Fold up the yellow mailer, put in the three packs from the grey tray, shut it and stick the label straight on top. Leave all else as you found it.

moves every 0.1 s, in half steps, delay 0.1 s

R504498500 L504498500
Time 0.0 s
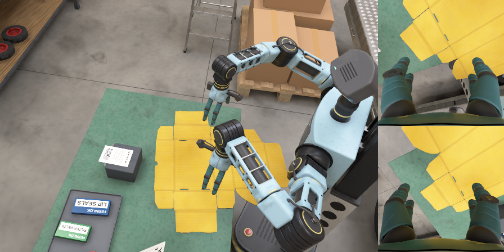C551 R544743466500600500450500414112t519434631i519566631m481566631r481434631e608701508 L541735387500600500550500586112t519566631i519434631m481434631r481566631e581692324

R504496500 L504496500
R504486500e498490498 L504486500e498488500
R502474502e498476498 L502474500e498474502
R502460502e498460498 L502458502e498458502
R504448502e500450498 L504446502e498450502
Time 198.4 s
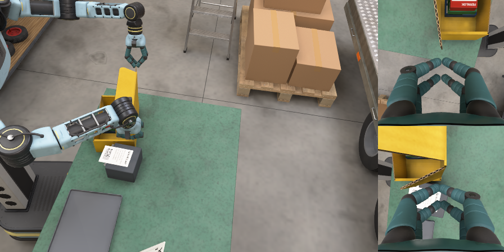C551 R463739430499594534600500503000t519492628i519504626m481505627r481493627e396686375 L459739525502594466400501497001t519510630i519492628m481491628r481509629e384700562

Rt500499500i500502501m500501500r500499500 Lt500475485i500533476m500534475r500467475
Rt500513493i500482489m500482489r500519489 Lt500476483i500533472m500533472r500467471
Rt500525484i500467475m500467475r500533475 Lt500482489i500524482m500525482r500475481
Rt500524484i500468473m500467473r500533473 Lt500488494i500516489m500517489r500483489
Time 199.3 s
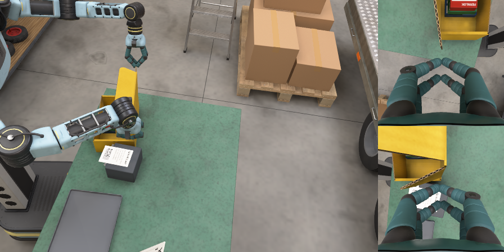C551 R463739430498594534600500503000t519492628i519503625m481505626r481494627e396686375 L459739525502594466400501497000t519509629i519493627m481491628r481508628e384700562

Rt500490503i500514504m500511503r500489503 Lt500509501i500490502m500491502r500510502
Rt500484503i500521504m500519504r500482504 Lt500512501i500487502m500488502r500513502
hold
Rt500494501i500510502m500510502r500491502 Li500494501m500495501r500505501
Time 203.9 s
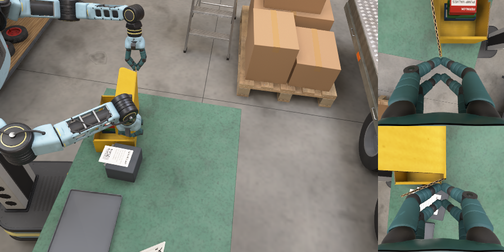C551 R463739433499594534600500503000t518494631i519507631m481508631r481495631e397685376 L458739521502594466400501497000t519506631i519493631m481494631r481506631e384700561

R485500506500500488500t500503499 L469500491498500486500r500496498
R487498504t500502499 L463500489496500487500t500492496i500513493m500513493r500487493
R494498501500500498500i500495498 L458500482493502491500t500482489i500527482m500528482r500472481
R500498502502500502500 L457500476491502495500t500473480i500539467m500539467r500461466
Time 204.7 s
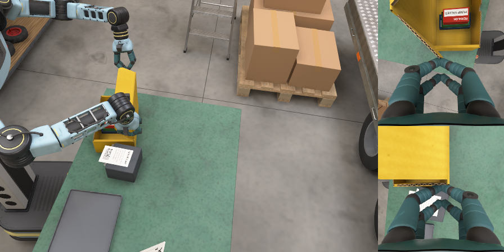C551 R462739434502594534600497503000t518496630i519506630m481507630r481496630e395685374 L448740515512590459401511497000t518502629i519495630m481495630r481505630e374705569

hold
Ri500460465 L497498495498500500500
L498500498i500540465
Ri500459465m500461467
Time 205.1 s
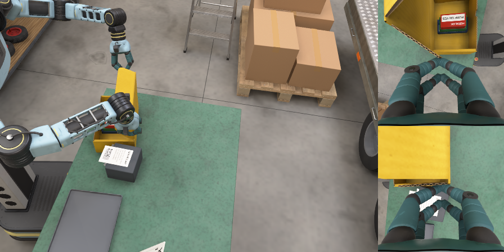C551 R462739434502594534600497503000t518497629i519506630m481506630r481497630e396685374 L446740513512589457401512497000t518502629i519494631m481495630r481505630e372706570

Rt500527481r500539465
Rt500528481 L497498493498500500500i500541464
L491500478492500497500
Rt501528481 L487502462488502496500
Ri500458464 L489502448484502498500
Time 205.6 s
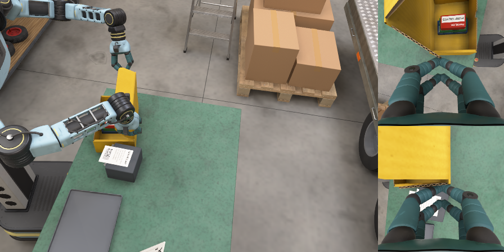C551 R462739434502594534600497503000t518497629i519506631m481506630r481497630e396685374 L446740512513589456401512496000t518502629i519494631m481495630r481505630e372707570

L494502443482502499500
L500504443482502499500
L503504450484502500500
L504502460486502500500
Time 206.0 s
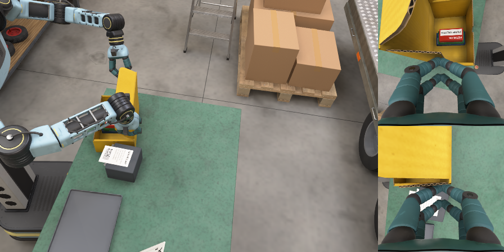C551 R462739434502594534600497503000t518497629i519506631m481506630r481497630e396685374 L445740503513584447401513496000t518502629i519494631m481495630r481505630e372710568

R498500498 L503500480494502501500
R501500492499500504500 L500494516506500503500
R499500480499500506500 L500490553519498507500
R492498460 L509490576529496508500t501475482i500540465m500538467r500462467
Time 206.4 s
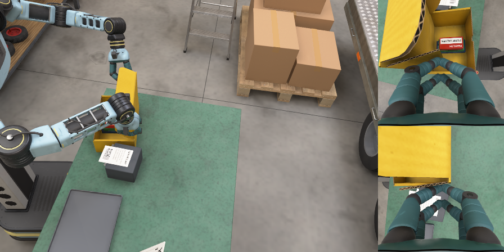C551 R462739434502594534600497503000t518497629i519506631m481506630r481497630e396685375 L446740499512582443401512497000t518502629i519494631m481495630r481505630e373711566

R480498443500500498500 L520492586531496509500t501480487i500533474m500531476r500468476
R468498427505500495500 L528494583529498508500t501486491i500526482m500524484r500476483
R464498428507498493500 L530494573523498507500t500492495i500517489m500515490r500484490
R473498450 L519494547t500499498i500508495m500506496r500494496
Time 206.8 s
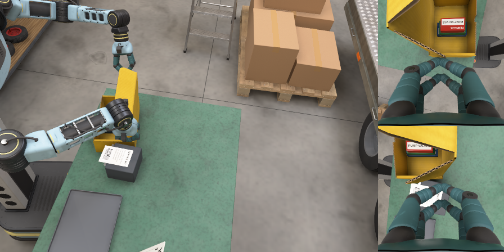C551 R460739426501594535600498503000t519497629i519506631m481506630r481497630e392686369 L449739512509590457400508497000t518503629i519493631m481495630r481505630e375706567

R483500475504498499500t500526481i500459464m500462468r500538466 Lt500502500i500501498m500500499r500500499
R495498495502500500500t500521486i500465473m500469476r500531475 Lt500502500i500501499
Rt500515491i500473482m500476484r500524483 L499500506502500500500m500500499
Rt500509495i500482489m500485491r500515490 Lt500505502i500495502m500494502r500506502
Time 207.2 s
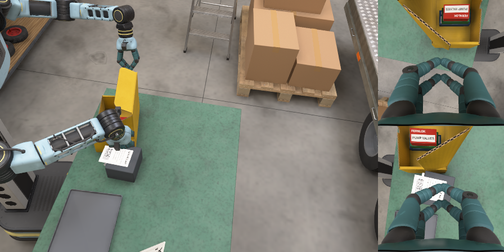C551 R457739420503593538600495504000t518497629i519506631m481506630r481497630e388686363 L451739518507592462400506497000t518506629i519492630m481493630r481507630e377704566

Rt500504497i500489494m500493495r500508495 Lt500508502i500494502m500492502r500508502
R500498498500494502500t500499499i500496496m500498497r500502497 L502498500502506502500t500521501i500480501m500480501r500521501
R503496494499488504500t500485501i500512500m500512501r500486501 L508496503501512504500t500523500i500477500m500477500r500523500
R507494493497482506500t500473502i500526502m500525502r500472502 L513494506501518506500m500482500
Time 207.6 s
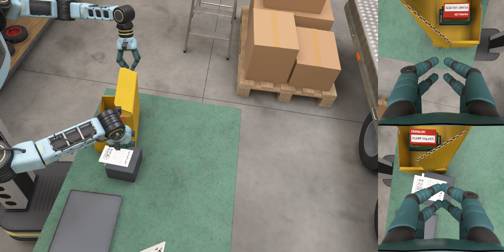C551 R457739420502593538600496504000t518494629i519506630m481508629r481496629e388686363 L451739519506593463400505497015t518516631i519485632m481484631r481516631e378704566

R509494493497480508500t500474501i500527502m500526502r500472502 L515494508501522508500m500491500r500509500
R511494496497478508500t500485500m500517501 L515494506503522508500t500502500i500497499r500503500
R508494497497478508500i500508500m500507500r500492500 L513492506503522508500
R508492497497478508500t500499500 L514492504503522507500t500499501
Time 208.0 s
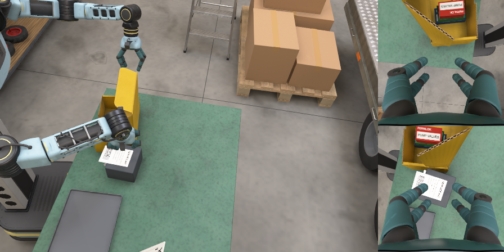C551 R459738419494593536599500515048t518467631i519531632m481531631r481469631e391686367 L454738520497593463400501509050t518533631i519467631m481468631r481532631e383701562

R508492499497480508500t500501500 L514492502503522507500m500501500
R510492501497480508500i500499500m500499500r500501500 L516494498503524507500i500501500r500499500
R511494506497478506500i500499499 L519492497503522508500t501499500
R514494514497480506500t500501500 L522494487503522507500
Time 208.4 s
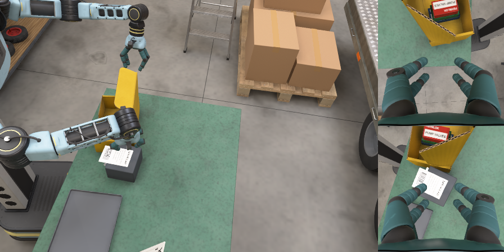C551 R461737418486593534596505527050t518467631i519533632m481533631r481467631e396685374 L457737520488593465402496522048t518532631i519468631m481468631r481532631e388697556

R515494524497482506500 L522494477503518507500
R513494532t500501500m500499500 L518496470
R509496534t500501500i500499500r500501500 L513496468502506502500
R502498541m500499500 L506496458
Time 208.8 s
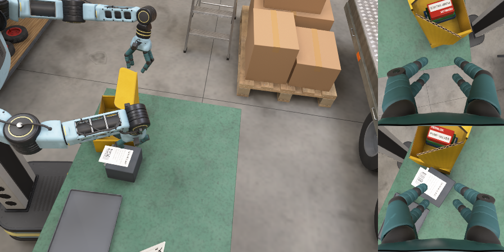C551 R464737422479593531592509537048t518468631i519532631m481532631r481468632e400683385 L461737518480593468406491533047t519532631i519468631m481468631r481532631e395691545

R497498550 L500496447
R491498559 L495498439
R491498563 L493498436
R491498561e507496535 L493500438
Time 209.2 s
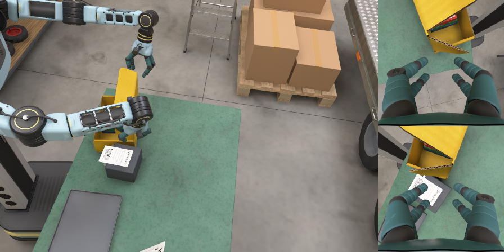C551 R464737429478593530592509538047t518468631i519531631m481532631r481468632e402683391 L462736510480593469406491533047t519532631i519468631m481468631r481532631e397690539

R492498555e507496535 L494498445
R486498540501500492500e501498496 L488498458499500492500
R478500525500500484500e489504454 L479500475501500482500t499499500e481530544
R470502512502500476500t501501500 L470500485500500476500
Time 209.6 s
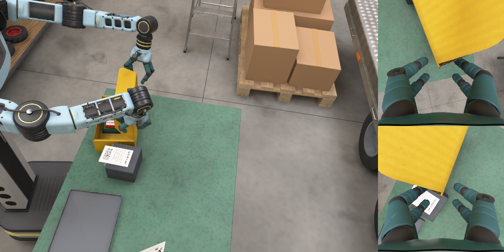C551 R463737439479593530592508538047t518468631i519531631m481532631r481468632e403683394 L462737500480593469406491534048t519532631i519468631m481468631r481532631e398691536

R465500507502500472500 L463502491500500472500
R465502503502500470500 L464502495498500471500t500498499
R465504501502500470500t500501500 L466506497498500471500
R468506499502500472500 L468506497500500472500
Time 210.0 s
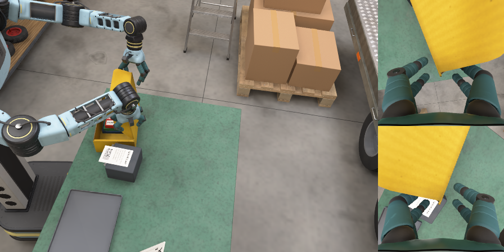C551 R459737440494595530592494538047t519468631i519531631m481532631r481468632e399684380 L457737498495595470406506534047t518531631i519468631m481468631r481532631e392698548

R468508499502500472500 L468508499500500472500t501500500
R466510499501500468500 L466510499501500468500
R460514498502500462500 L462516500500500462500
R458520500500500456500 L458520500500500458500
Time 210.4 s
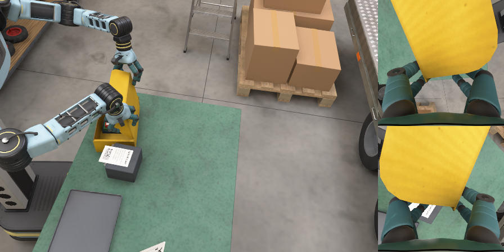C551 R454738440511595531590478538046t519469631i519531631m481532631r481468632e393685370 L453738498512595470408522534046t518531630i519468631m481468631r481532631e385703558

R456524500501500454500e456506445 L456524500501500454500t501500501
R458526500501498454500 L458526498501500454500i500502500
R460530500503498454500 L460530498501500454500t500500501i500503500
R462532500502498456500i500498500 L462534498500500456500
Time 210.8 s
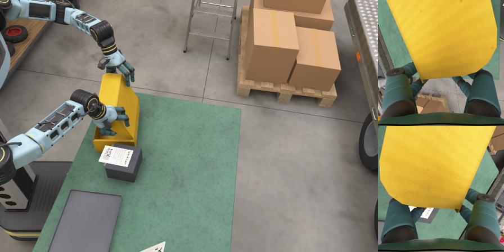C551 R448742440535588531581455537048t519469631i519533631m481532631r481468632e386686360 L447742498536588471417545534048t519531631i519467631m481468631r481532631e374708568

R462536500502500456500 L464536499500502456500
R466536499502500460500 L466538499500502458500i500504500
R468536497502500462500i500497500 L469538502500500462500
R475534494501500464500 L473536506499500464500t500500499
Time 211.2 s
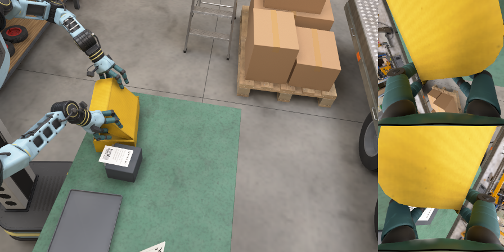C551 R443747440556576532567435537048t519469631i519533631m481532631r481468632e379691355 L441747498558576471432565534048t519531632i519468631m481468631r481532631e362711574

R477532489501500466500 L478534511501500468500i500504500
R482528483500500472500i500496500 L482528515502500472500e459504516
R487522480499500480500 L487522518501500480500
R492514483500500488500 L492514515502500488500t500499500i500505500
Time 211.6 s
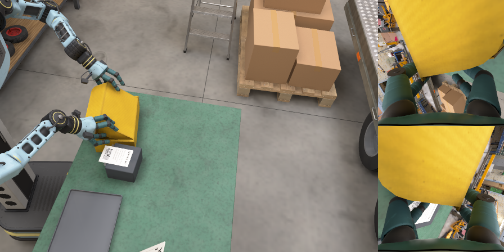C551 R439752439570564533553423537048t519469631i519533631m481532631r481468632e373697352 L438752499571564471446577534048t519532631i519467631m481468631r481532631e353713577

L495506509501500494500i500505499
hold
hold
Ri500496499
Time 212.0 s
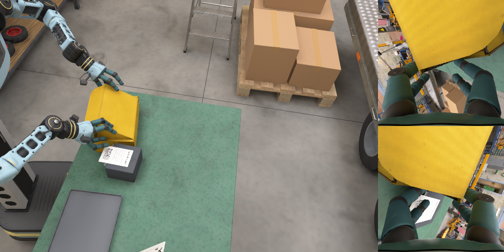C551 R439754437573560533548421537047t519469631i519532631m481532631r481468632e370698351 L437754501575560471450579535047t519531631i519469631m481468631r481532631e351712579

Ri500496499
Ri500496499 L499496504500498502500t500508500i500495500m500492500r500508500
L504484515501496506500t500518500i500482500m500482500r500518500
L507470523502492514500i500479500
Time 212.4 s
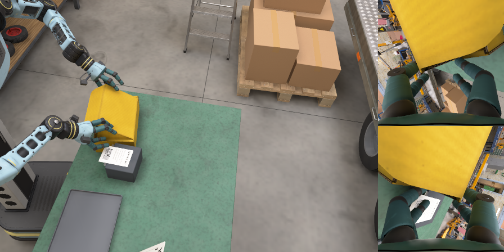C551 R439754437573560533548421537046t519469631i519531631m481532631r481468632e370698351 L437754502574560471449579534053t519536631i519467631m481465631r481535631e351712579

L505464521502488525500t500511500i500486500
L498466512503482535500t500504500
L493472503504480539500t500501500i500499500
L488476496504480541500
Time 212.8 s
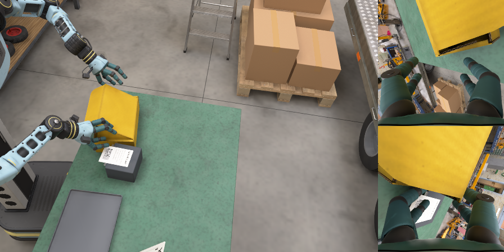C551 R439754437573560533549421537046t519469631i519531631m481532631r481468632e370698351 L438749505567571478436570531083t519550631i519450631m481451631r481549631e354709579

L489478494506480541500
L487480492506480541500
Rt499500501 L487480490506478541500
L487480490504478541500
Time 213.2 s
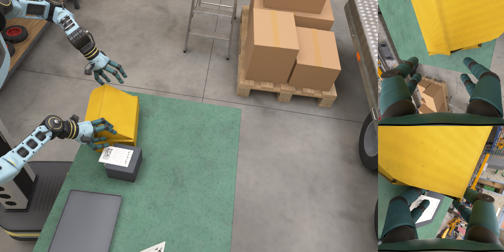C551 R439754437573560533549421537046t519469631i519531631m481532631r481468632e370698351 L436746504550585487418552524083t519549631i519450631m481451631r481549631e363710574

L487480490504478541500
L487480490504480541500
Rt500500499 L488482488506480541500
Rt501500499 L488482486506480541500e556488450
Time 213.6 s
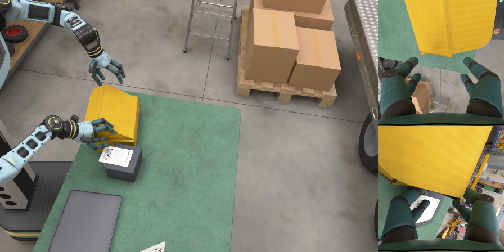C551 R439754437573560533549421537046t518469632i519531631m481532631r481468632e370698351 L433743503530595493406531514083t519549631i519450631m481451631r481549631e372711567

L488484482506478541500e556478452
L488484472506480539500e555468454
L489488452505482537500e558462448
Ri500497500 L491496434504486529500e557460444
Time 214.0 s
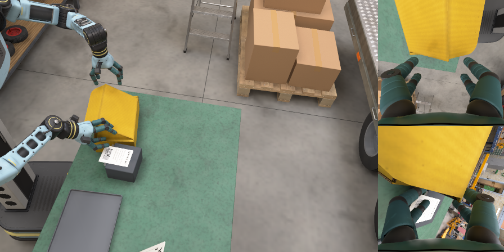C551 R439754437573560533548421537047t519468631i519531631m481532631r481468632e370698351 L431741499507600499400507503083t519549631i519450631m481451631r481549631e381708559

L495508421501490518500e551460445
L497520423e539468451
L496534443e521486465
L495540467
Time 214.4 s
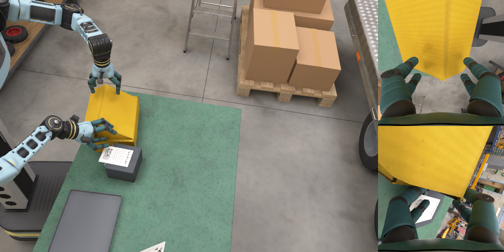C551 R439754436573560533548421537047t519469631i519531631m481532631r481468632e370698351 L430742487496600501400496497083t519549631i519450631m481451631r481549631e390701550

L496530487
hold
hold
hold
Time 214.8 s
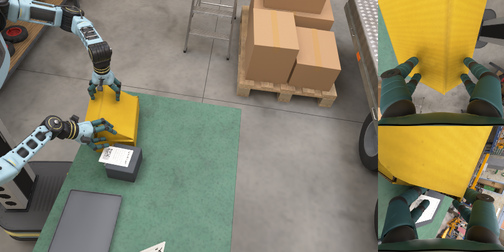C551 R439754436573560533548421537047t519469631i519531631m481532631r481468632e370698351 L430747484496600500400496497083t519549631i519450631m481451631r481549631e391702547

hold
hold
Rt500501500
L500500502
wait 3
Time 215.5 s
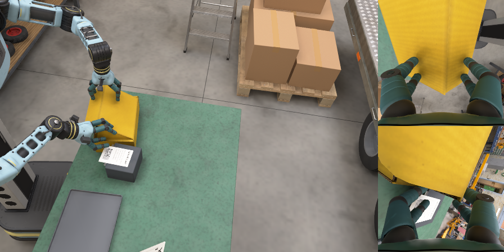C551 R439754436573560533548421537046t519469631i519531631m481532631r481468632e370698351 L430747484496600500400496497083t519550631i519450631m481451631r481550631e390702548

L498502502501500496500t500492500i500507500m500508500r500492500
Ri500497499 L498506502499500490500t500488500i500511500m500511500r500488500
L498512502501500480500t500501500i500511500m500511500r500488500
L500516502500500472500i500511500m500511500r500494500
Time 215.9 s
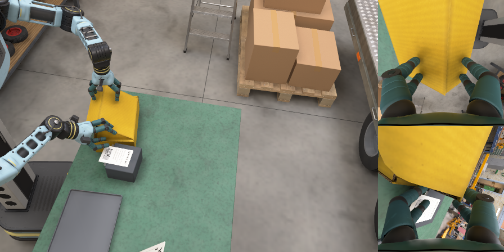C551 R439754436573560533548421537046t519469631i519531631m481532631r481468632e370698351 L430747484498600500400498498072t519544631i519455632m481456631r481545631e390702548

R500496500 L500514502501500468500t500493500i500507500r500492500
R501492496 L502512502501500468500
R506484489i500501501 L502510502501500468500
R509478479 L504510503500500470500t500492499i500507499m500508499r500491499
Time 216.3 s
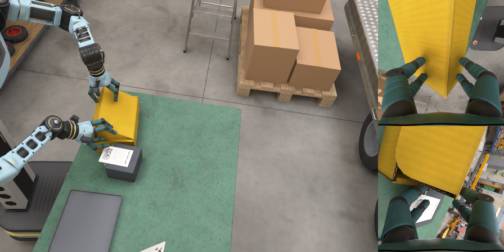C551 R439754436573560533549421537044t519469631i519529630m481532631r481468632e370698351 L431750484515599501401515497060t519540631i519463632m481464631r481539631e388704551

R513474464i500502501 L506510501500500472500t500493499i500507499m500509499r500491499
R515474450t500499500i500501500 L506508501500500474500t500493499i500508499m500510498r500491499
R514476433 L504508501501500478500
R513476423 L502508500500500484500m500505499
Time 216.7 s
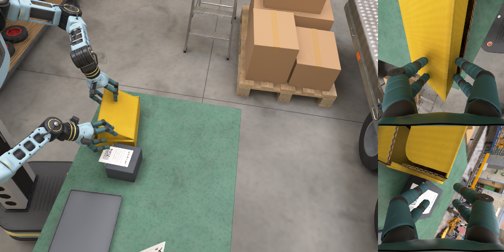C551 R441750431573560533549421537046t519469631i519531631m481532631r481468632e367694348 L432751484531595501405531498048t519533630i519469631m481469631r481532631e386705554

R511480425 L496514501500500484500
R508484434 L492520501501500482500
R504490456 L490524503501500478500
L490526503499500478500
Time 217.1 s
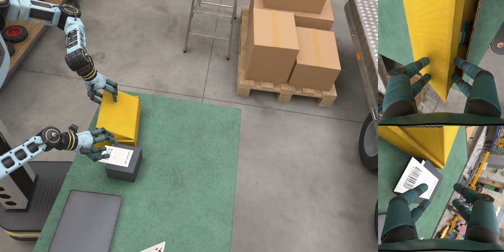C551 R443747419573560533548421537046t519468631i519531631m481532631r481468632e360688343 L432753484541591501409541498043t519531630i519471631m481471630r481530630e384706555

L492522503499500480500t500500501i500499500m500500501r500499500
L494516501500500486500i500498500m500499500r500501500
Lt500501500i500497500m500498500r500502500
Lt500501500i500497500m500498500
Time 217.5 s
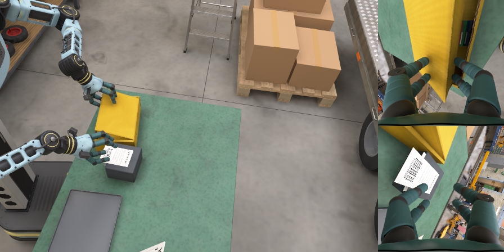C551 R443746416573560533548421537046t519468631i519531631m481532631r481468632e358687342 L431756484551586501414551498045t519531631i519470631m481470631r481530630e382709557

Lt500501500i500497500m500498500r500502500
Lt500501500i500497500
hold
Lm500499500
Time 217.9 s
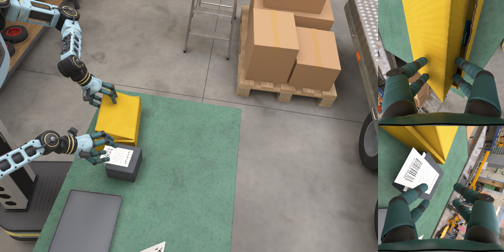C551 R443746416573560533548421537046t519468631i519531631m481532631r481468632e358687342 L431757484552585502415552498051t519533631i519466631m481467631r481533630e382709557

Lt500498500i500503500m500504500r500498500
R497498504500504502500t500502500i500497500m500497500r500503500 L500500502499500504500i500502500m500504500e506492501
R491494509501516510500t500511498i500484496m500484496r500517496 L498498502499500518500t500499500i500501500m500501500r500499500
R486490514501526518500t500502500i500496500m500496500r500504499e527500510 L494498501499500532500t500502500i500497500m500498500r500502500
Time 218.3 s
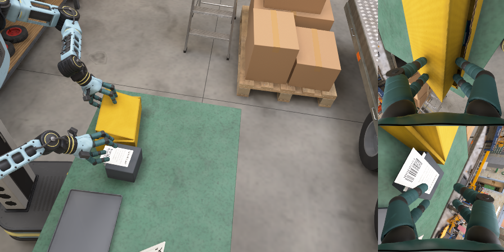C551 R443746416573560533549421537046t519469631i519531631m481531631r481469632e358687342 L431757484552586502414552498051t519534631i519467631m481467631r481533630e382709557

R482488515500532524500t500512497i500482495m500481495r500519495e536500515 L490500503498500542500t500504500i500495500m500496500r500504500
R481486517500534524500t500498501i500505501m500504501r500495501e540498516 L486504502497500546500t500506500i500494500m500494500r500506500
R481486517500534526500 L486508502499500548500i500495500m500495500r500506500
R481486519500534526500 L486510500499500548500t500502500i500496500m500496500r500504500
